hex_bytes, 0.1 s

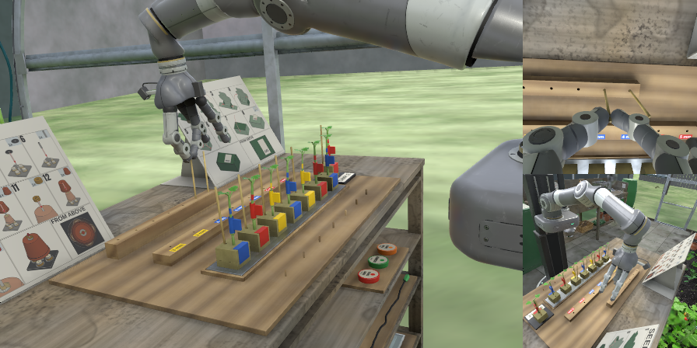R -182 230 1093, 6 100 5, 47 -7 88, 0, tips 0 -13 176, 30 107 170, 0 10 178, -30 106 171. Camera 381, -2 26 96, 100 8 0

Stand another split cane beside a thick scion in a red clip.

8008027E8800800800FFF800800800800800800800800800800800800
